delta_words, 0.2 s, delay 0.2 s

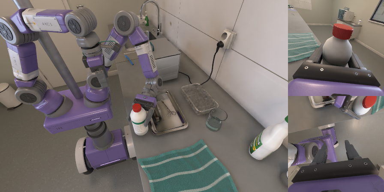R -197 331 450, 2 100 0, 24 0 -97, 57. L -70 477 337, -38 18 -91, -92 1 39, 71. Camera 598, -6 70 71, 100 8 0

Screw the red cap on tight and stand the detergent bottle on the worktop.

R left 4 up 2 tipaway 0 L right 41 down 8 near 68 ccw 7 close 8
